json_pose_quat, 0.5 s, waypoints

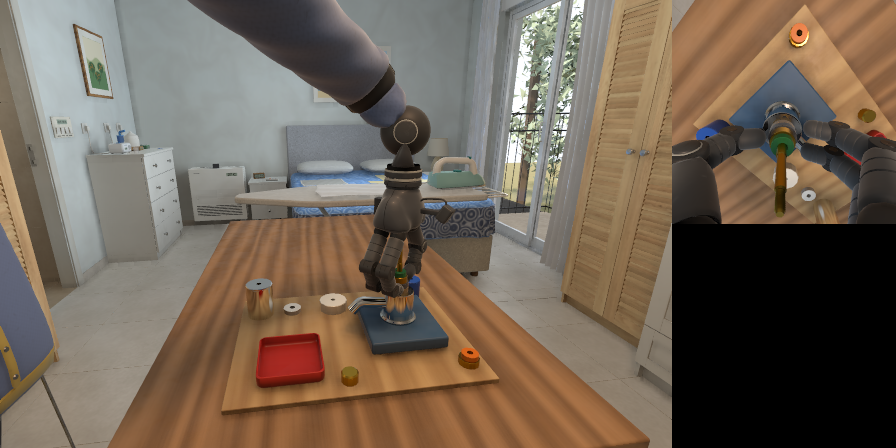R 835 87 917, 0 0 -100, -66 -75 0, 41, tips 0 -33 159, 15 31 160, -15 31 160. Base. Camera 699 -468 1197, 5 96 -28, 100 -5 -1
{"arm": {"position": [0.835, 0.087, 0.917], "rotation": [0.001, 0.936, -0.352, -0.001], "gripper": 0.041, "thumb": [0.000, -0.033, 0.159], "index": [0.015, 0.031, 0.160], "middle": [-0.015, 0.031, 0.160]}, "base": [0.000, 0.000, 0.000]}

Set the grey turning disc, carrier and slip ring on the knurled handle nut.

{"arm": {"position": [0.835, 0.087, 0.915], "gripper": 0.039, "thumb": [0.000, -0.028, 0.159], "index": [0.015, 0.027, 0.160], "middle": [-0.015, 0.027, 0.160]}}
